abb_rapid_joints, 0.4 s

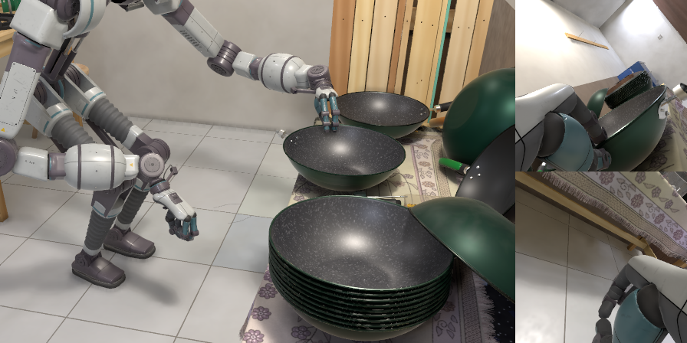R joints 18 28 -36 113 -30 -66 67, 435 -163 334, 3 -10 -99, 96 -26 6, 0, tips 24 46 133, 28 69 135, 9 55 79. L joints 53 41 -20 92 114 -44 -73, 777 211 646, 37 -57 -74, -39 63 -67, 0, tips 22 -50 153, 30 -67 155, 6 -69 154. Torso joints 264. Base. Camera 1252 -1411 1347, -36 81 -46, 91 42 2
T_ROB_R: MoveAbsJ [17.6,27.8,-36.0,113.4,-29.9,-66.1,67.0], vmax, fine, tool0;
T_ROB_R: g_MoveTo 0.0;
T_ROB_R: Set_thumb [24.2,46.0,132.8];
T_ROB_R: Set_index [27.5,69.1,134.8];
T_ROB_R: Set_middle [9.0,55.0,79.4];
T_ROB_L: MoveAbsJ [53.2,41.5,-20.0,91.9,114.2,-43.8,-73.4], vmax, fine, tool0;
T_ROB_L: g_MoveTo 0.0;
T_ROB_L: Set_thumb [21.8,-49.9,152.6];
T_ROB_L: Set_index [30.1,-67.1,154.9];
T_ROB_L: Set_middle [5.9,-69.3,154.2];
Set_torso [263.8];
Set_base [0.0,0.0,0.0];

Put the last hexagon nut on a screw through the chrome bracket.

T_ROB_R: Set_thumb [24.8,50.3,130.6];
T_ROB_R: Set_index [27.5,66.1,133.8];
T_ROB_R: Set_middle [9.0,56.0,78.4];
T_ROB_L: MoveAbsJ [50.6,42.6,-19.7,95.3,112.3,-39.3,-70.7], vmax, fine, tool0;
T_ROB_L: Set_thumb [23.8,-70.5,143.8];
T_ROB_L: Set_index [29.2,-51.0,148.2];
T_ROB_L: Set_middle [6.3,-61.4,150.7];
Set_base [0.0,-0.1,0.0];
